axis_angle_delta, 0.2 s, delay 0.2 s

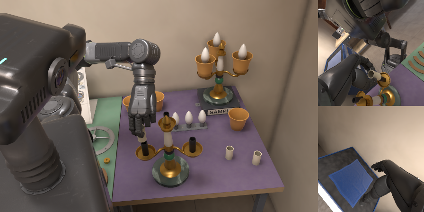R 340 -519 510, 0 0 -100, 100 0 0, 96, tips 15 -12 123, 21 106 124, 4 106 125, -13 107 122, -28 104 102. L 209 259 275, -1 1 -100, 50 87 0, 21, tips 15 -29 124, 24 -65 125, 6 -65 125, -10 -42 58, -21 -41 52. Base. Camera 91 -308 811, 24 74 -62, 93 -37 -8

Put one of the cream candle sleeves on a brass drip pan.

right position: -0.3 0.1 0.1; rotation: -0.16 -0.98 0.09 0.1
left position: 0.2 0.0 -0.6; rotation: 0.06 -0.88 -0.47 0.5; gripper: 0.6; thumb: 0.1 -0.5 -0.1; index: -0.1 0.2 0.0; middle: 0.0 0.3 -0.1; ring: 0.0 0.0 0.0; little: 0.1 0.1 0.0
base: 0.0 0.0 0.0
